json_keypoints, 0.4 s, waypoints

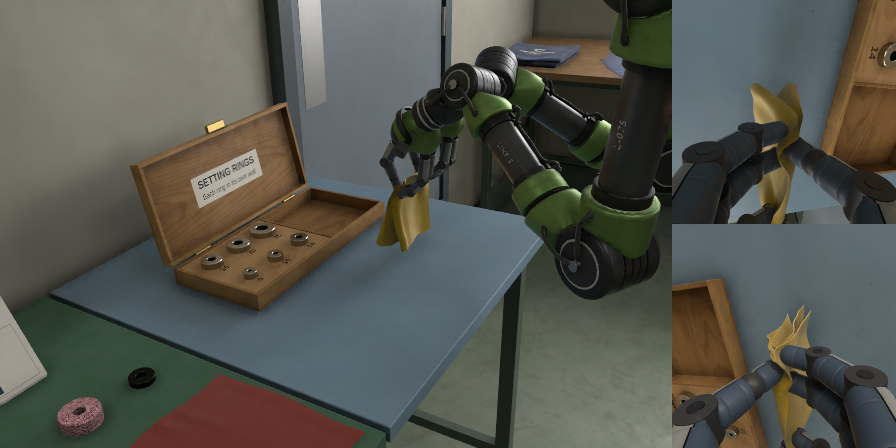R 502 -43 153, 27 5 -96, -96 4 -27, 0, tips 0 -9 145, 12 6 145, -12 5 146. L 502 47 154, 27 -5 -96, 96 5 27, 0, tips 0 8 144, 12 -5 146, -12 -5 147. Base. Camera -41 1047 625, 52 -74 -43, -83 -55 -6
{"right": {"points": [470.1, -48.3, 268.8, 512.0, -43.0, 156.0, 492.7, -42.1, 150.6], "thumb": [0.0, -8.7, 144.7], "index": [11.5, 5.7, 145.1], "middle": [-11.5, 5.2, 146.4]}, "left": {"points": [469.5, 52.4, 268.9, 511.6, 47.3, 156.2, 492.3, 46.3, 150.8], "thumb": [0.0, 8.1, 143.8], "index": [11.5, -5.4, 145.6], "middle": [-11.5, -4.7, 146.6]}, "base": [0.0, 0.0, 0.000]}

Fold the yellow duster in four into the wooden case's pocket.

{"right": {"points": [538.4, -53.7, 292.8, 588.0, -48.3, 183.2, 569.1, -47.4, 176.5], "thumb": [0.0, 10.9, 134.0], "index": [11.5, -7.9, 138.5], "middle": [-11.5, -11.7, 137.9]}, "left": {"points": [537.2, 48.6, 293.8, 586.9, 44.0, 184.2, 568.1, 42.7, 177.5], "thumb": [0.0, -10.2, 134.6], "index": [11.5, 8.6, 138.8], "middle": [-11.5, 12.4, 138.1]}, "base": [0.0, -0.2, 0.000]}
